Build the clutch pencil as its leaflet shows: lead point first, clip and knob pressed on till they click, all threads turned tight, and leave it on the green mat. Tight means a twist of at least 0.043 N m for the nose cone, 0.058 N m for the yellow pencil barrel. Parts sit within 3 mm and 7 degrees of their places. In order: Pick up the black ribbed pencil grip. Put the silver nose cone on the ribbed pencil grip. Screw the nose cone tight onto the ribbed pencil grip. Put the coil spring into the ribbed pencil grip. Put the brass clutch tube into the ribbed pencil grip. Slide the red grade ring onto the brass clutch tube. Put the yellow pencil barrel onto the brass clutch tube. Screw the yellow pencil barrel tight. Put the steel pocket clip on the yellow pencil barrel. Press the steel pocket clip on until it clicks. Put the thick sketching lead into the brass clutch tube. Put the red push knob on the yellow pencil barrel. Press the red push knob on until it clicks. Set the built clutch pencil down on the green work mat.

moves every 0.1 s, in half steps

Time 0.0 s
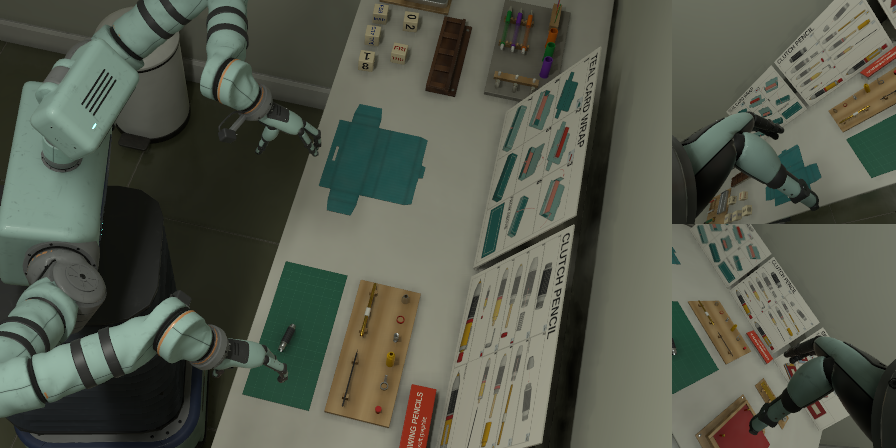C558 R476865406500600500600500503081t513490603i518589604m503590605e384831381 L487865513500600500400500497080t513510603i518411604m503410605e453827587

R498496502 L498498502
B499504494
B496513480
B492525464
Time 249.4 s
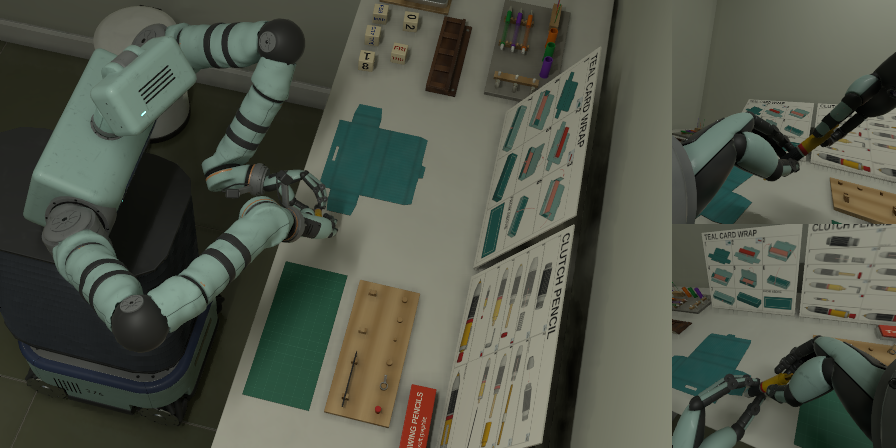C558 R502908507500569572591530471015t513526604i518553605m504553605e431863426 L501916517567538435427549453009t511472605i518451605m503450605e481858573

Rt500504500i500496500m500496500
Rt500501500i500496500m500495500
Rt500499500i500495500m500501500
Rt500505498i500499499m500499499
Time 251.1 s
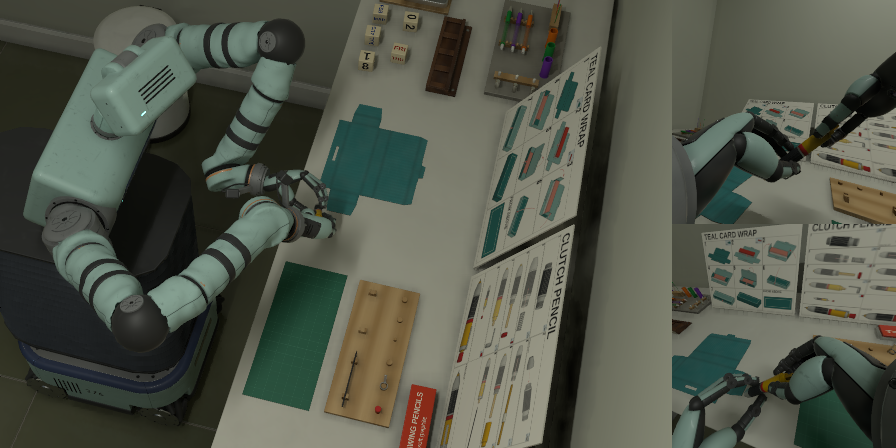C558 R502908507500569572591530471009t513529604i518550605m503550605e431863426 L501916517567538435427549453014t511475605i518448605m503448606e481858573

Lt501506499i500494500
Lt501504499
Lt501501500
Lt501500500
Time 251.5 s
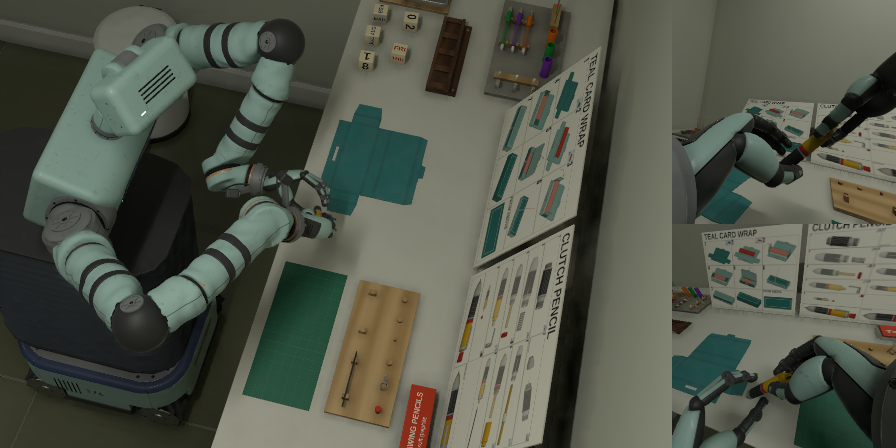C558 R502908507500569572591530471008t513529604i518550605m503550605e431863426 L501916517567538435427549453025t512480604i518442605m503442606e481858573

hold
hold
Lm501500499
Rt500509497
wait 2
R496494504496504498500
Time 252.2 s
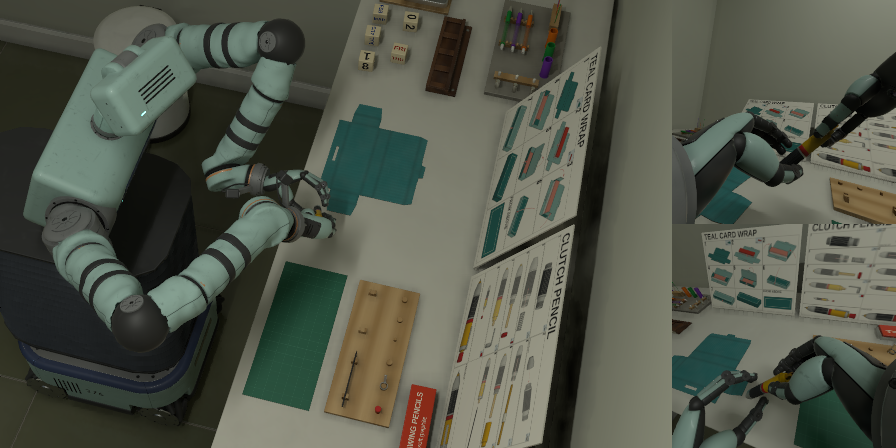C558 R502908507500570572591530470009t513529604i518550605m503550605e431863426 L501916517567538435427549453025t512480604i518442605m504442605e481858573

R493492505493506495500
R493492507489506495500
R493490509487506492500
R491490509487508492500
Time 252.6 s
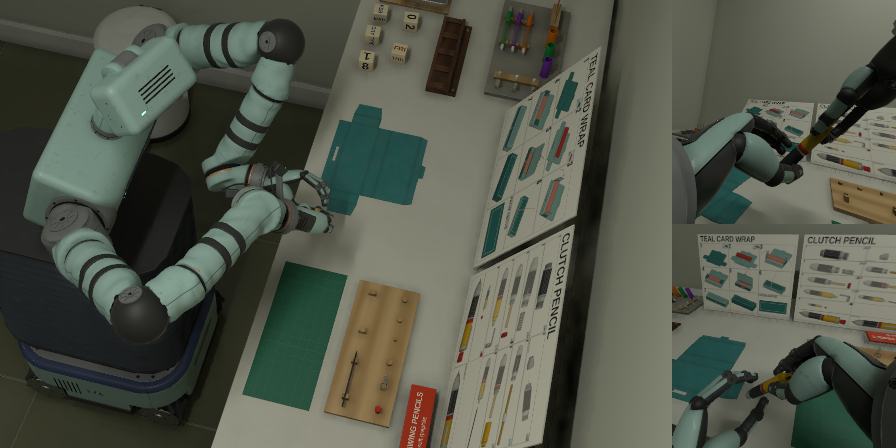C558 R501907508508575565590523464009t513529604i518550605m503550605e431860428 L501916517567537435427549453025t512480604i518442605m504442605e481858573

R491490509489508493500e504478519
R493490509491506493500
R495492507491504493500
R496494504
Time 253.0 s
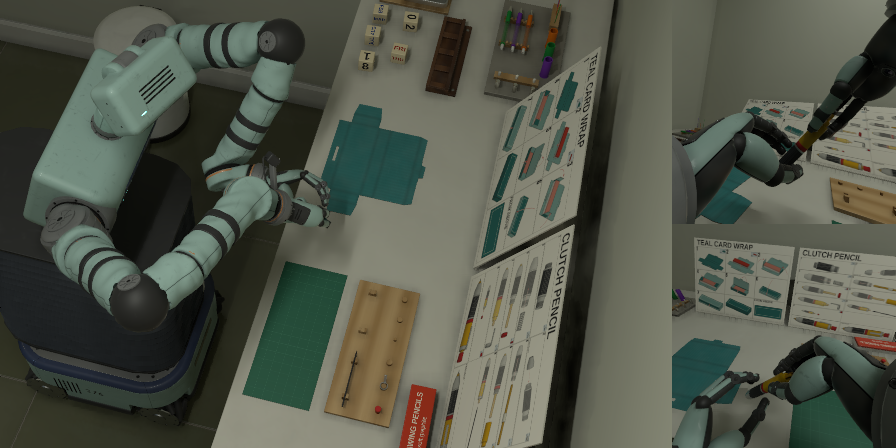C558 R500906509514579560590516459009t513529604i518550605m503550605e431855431 L501916517567538435427549453025t512480604i518442605m504442605e481858573

R496496502498502500500
hold
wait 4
Lt500495500i500505500m500504500
hold
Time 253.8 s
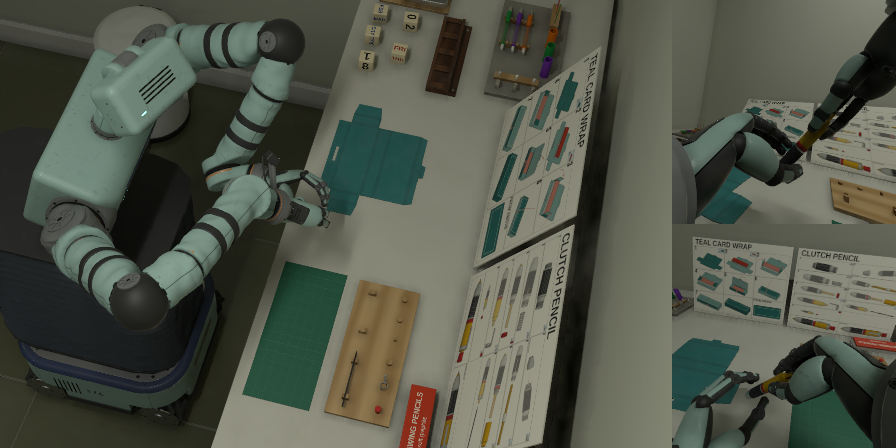C558 R500906509514579559589515458009t513529604i518550605m503550605e431855432 L501916517567538435427549453023t512479604i518443605m504443605e481858573

Lt500495500i500505500m500504500
Lt500496500i500505500m500504500
Rt499509497m501495497 Lt500496500i500505500m500504500
Lt500496500i500505500m500504500
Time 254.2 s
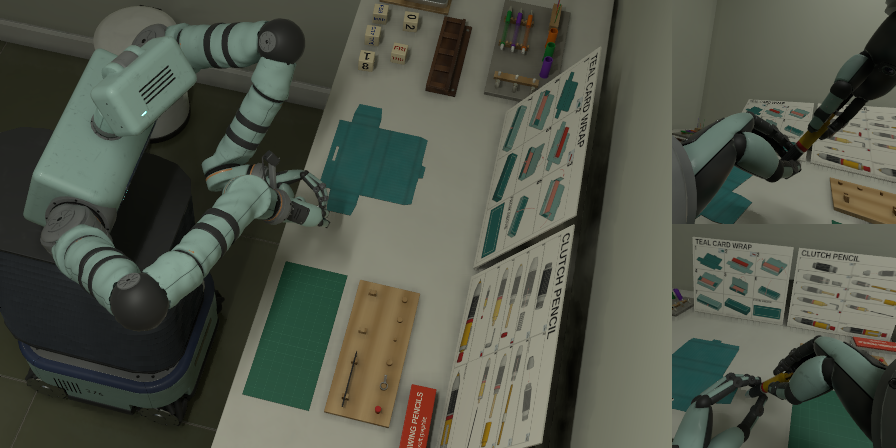C558 R500906509514579559589515458009t513529604i518550605m503550605e431855432 L501916517567538435427549453013t512474605i518449606m504448605e481858573

Lt500501500i500500499m500504500
Lt500496499i500503499m499500500
Lt501491497i500505498m500500499
Lt501489497i500506499m500500499
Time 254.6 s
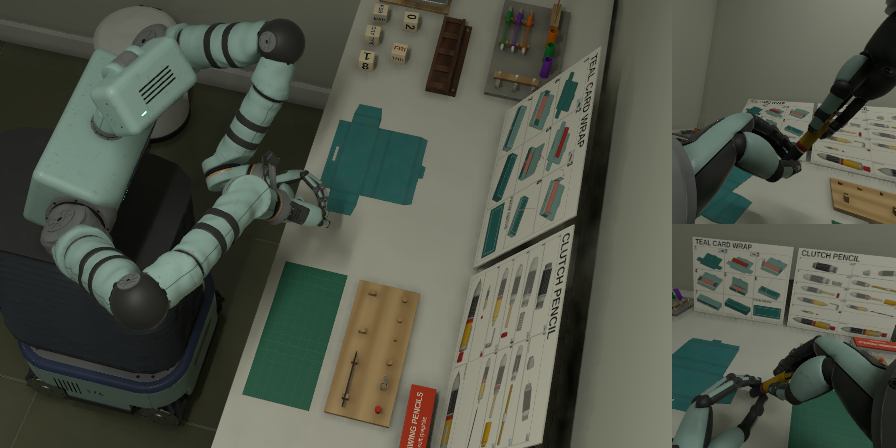C558 R500906509514579559589515458009t512529604i518549605m504550605e431855432 L501916517567538435427549453012t513474605i518449605m503449605e481858573

Rt500510497m500495498 Lm500502499
Rt500511497 Li499507498
Ri499494498 Lm500503499
hold
Rt501512496
Lt501486495i500510496m500504498
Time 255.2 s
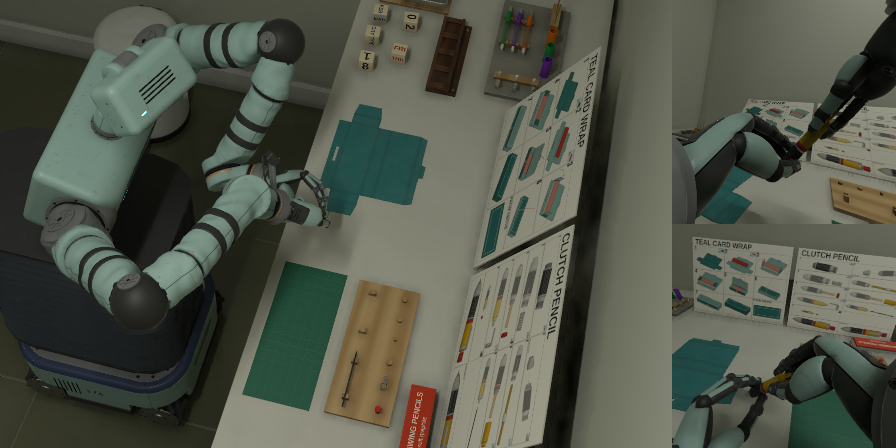C558 R500906509514579559589515458009t512529604i517550605m503550605e431855432 L501916517567538435427549453011t513473604i517450606m503449605e481859573

Lt502478492i499515494m500507497
Lt502477491i499515494
hold
Lm501507497
Li500516493
hold
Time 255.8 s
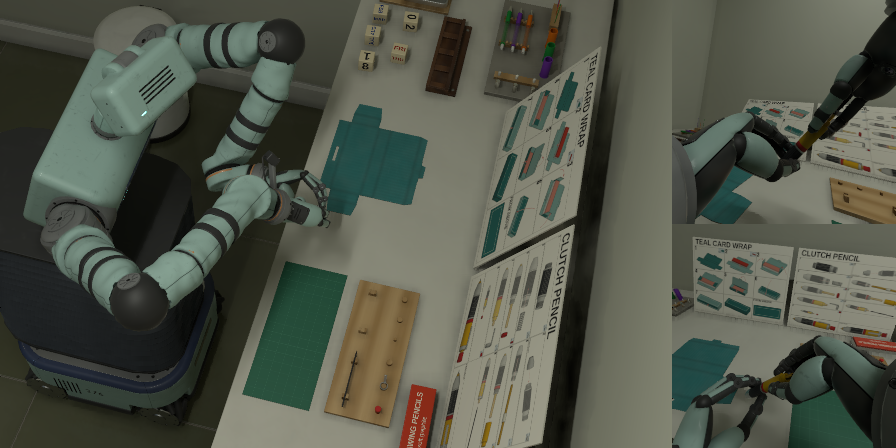C558 R500906509514579559589515458008t512529604i517550605m503550605e431855432 L501916517567538435427549453010t512472604i517450605m503449605e481858573

hold
hold
hold
Rt500506498i500497499m500497499
Rt501500500i500499500m500499500
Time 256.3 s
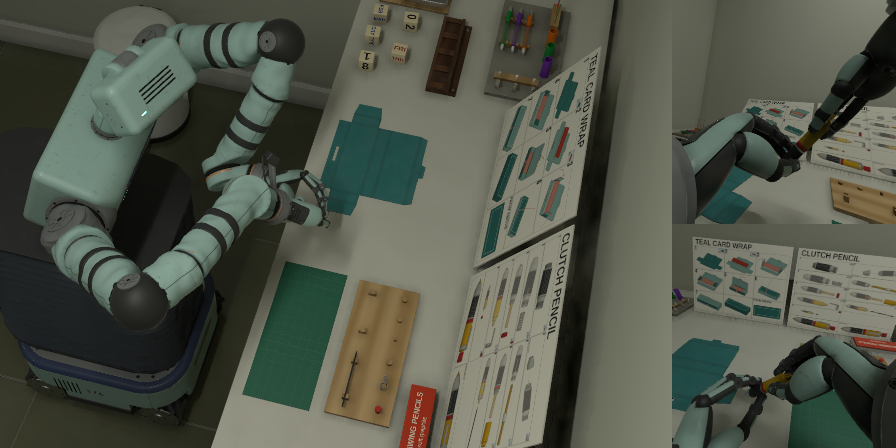C558 R500906509514579559589515458009t512528604i517550605m503550605e431855432 L501916517567538435427549453010t512473604i519450605m504450605e481859573

Rt500499500i500501500m500501500
Rt500499500i500502500m500502500
Rt500499500i500503500m500503500
Rt500498500i500503500m500503500
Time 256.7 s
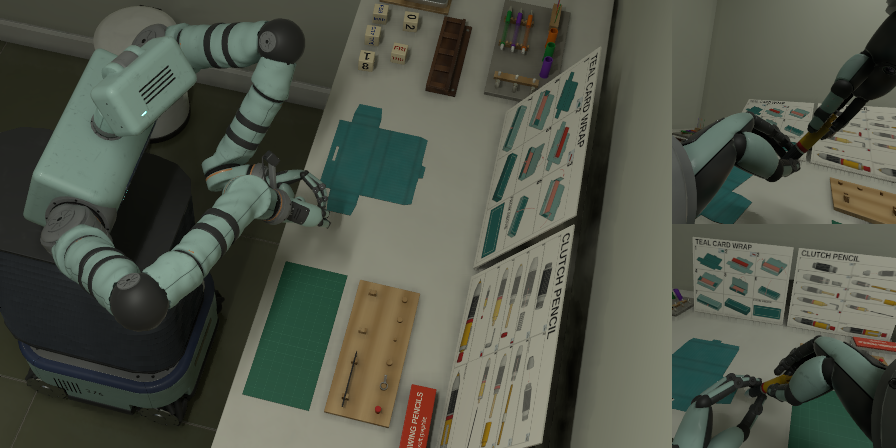C558 R500905509514579559589515458014t512526605i518552605m503553605e431855432 L501916517567538435427549453010t512473604i519451605m504449605e481859573

Rt500493500i500506500m500507500
Rm500505500
Ri500504500
hold
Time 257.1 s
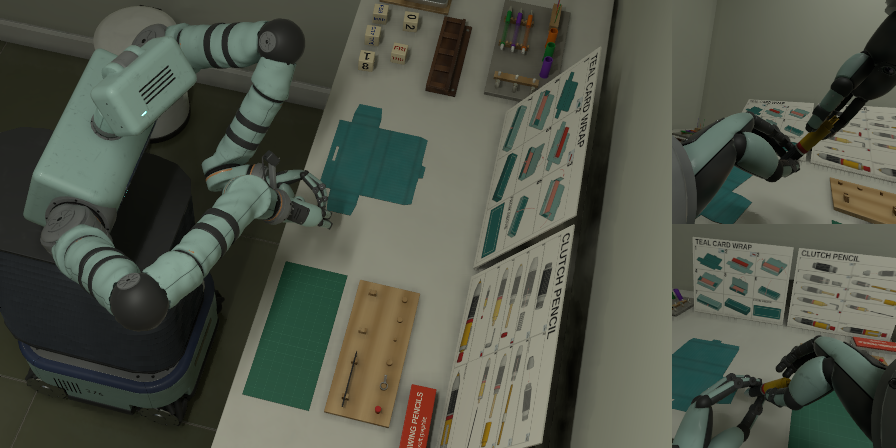C558 R500906509514579559589515458026t512520605i518558605m503558605e431855432 L501916517567538435427549453010t512473604i519451605m504449605e481859573

Rt501500500i500501500
hold
R498494500
R496486496 Lt504477491i498514494
R495476487
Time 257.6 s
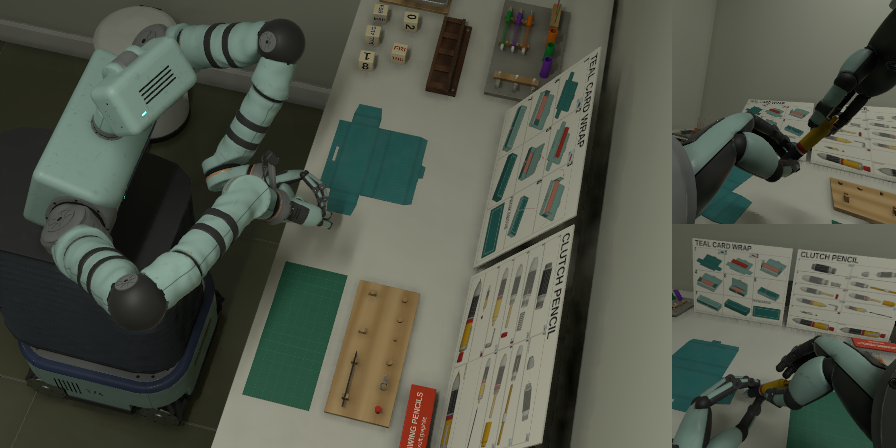C558 R500904508514579559589515458025t513520605i518558605m503558605e430855431 L501916517567538435427549453010t512473604i518451605m504449605e481859573

R493466477
R493464477
R494472485
R495484491
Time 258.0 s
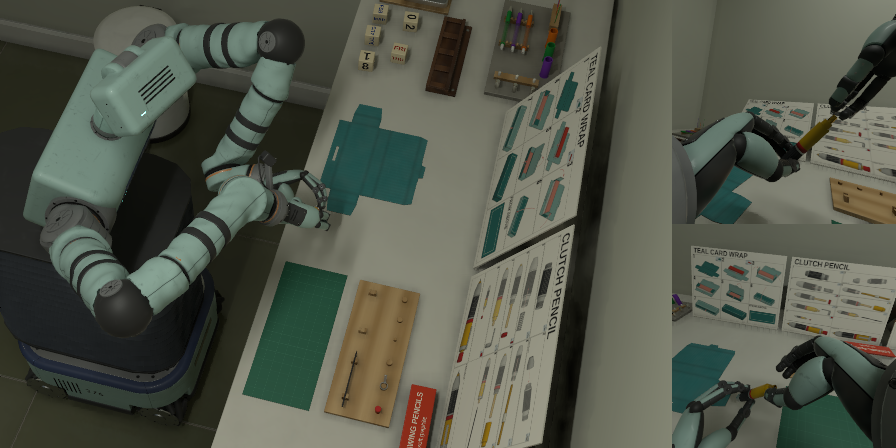C558 R499898503514579559589515458025t513520605i518558605m503558605e426854428 L501916517567538435427549453010t512473604i517451605m504450605e481859573

R498492498
hold
R498496504
hold
